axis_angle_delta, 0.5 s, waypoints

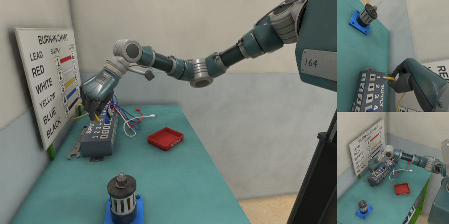R 637 -194 950, 33 -18 -93, 50 87 1, 0, tips 16 39 124, 17 56 125, 6 45 63, -10 43 56, -22 42 51. Base. Camera 516 367 1194, -17 -91 -39, -98 17 4

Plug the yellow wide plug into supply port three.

position: -0.5 -3.7 -0.7; rotation: 0.13 -0.41 0.90 21.3; thumb: 0.5 2.6 -1.2; index: 0.4 -2.4 -1.2; middle: 0.0 -0.1 0.0; ring: 0.0 -0.1 0.0; little: 0.1 -0.1 0.1
